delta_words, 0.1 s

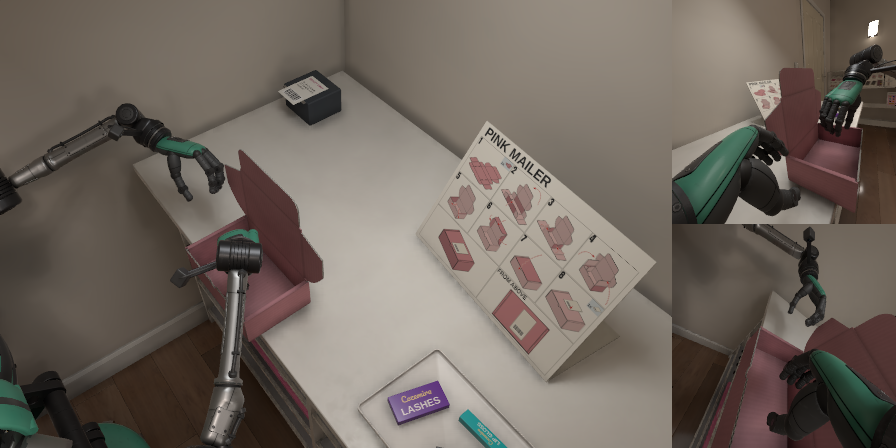R -209 917 694, 6 99 10, -35 -7 93, 49, tips 15 15 124, 21 79 126, 4 79 125, -13 80 122, -28 81 110. L -314 896 898, 30 75 -59, -93 38 1, 47, tips 15 -16 124, 21 -78 125, 4 -78 125, -13 -79 122, -27 -81 109. Base. Camera 1820, -2 75 66, 100 2 0

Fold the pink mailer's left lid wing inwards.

R right 10 down 4 away 3 tipnear 2 ccw 7 tipright 1 open 1t500500500i500500500m500500500r500500500l500501500 L left 5 up 5 away 15 tipnear 7 ccw 7 tipleft 1 open 4t500502500i500498500m500498500r500498500l500498500 B500500500
